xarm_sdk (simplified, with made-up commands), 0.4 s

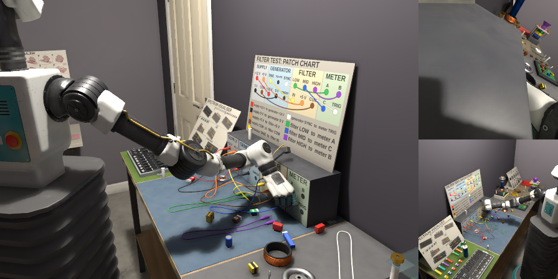R 283 -740 38, 12 -17 -98, -83 -56 0, 5, tips 14 32 106, 18 60 108, 7 45 62, -10 43 56, -22 42 50. Base. Camera -745 -665 637, 93 18 -32, 18 -98 -3
arm.set_servo_cartesian([283.0, -740.0, 37.9, -179.9, -12.1, -56.2])
arm.set_gripper_position(47)
arm.move_thumb(14.1, 32.3, 106.3)
arm.move_index(18.2, 60.2, 108.0)
arm.move_middle(6.7, 45.1, 62.2)
arm.move_ring(-10.0, 43.1, 56.2)
arm.move_little(-22.2, 42.3, 50.5)
base.move(0.0, 0.0, 0.0)

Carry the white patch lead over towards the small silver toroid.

arm.set_servo_cartesian([281.4, -731.7, 59.5, -179.9, -11.9, -55.7])
arm.set_gripper_position(103)
arm.move_thumb(17.0, 28.3, 106.3)
arm.move_index(17.7, 65.4, 107.5)
arm.move_middle(6.7, 44.0, 72.5)
arm.move_ring(-9.9, 41.3, 62.9)
arm.move_little(-21.2, 40.4, 55.5)
base.move(-0.1, 0.2, 0.0)
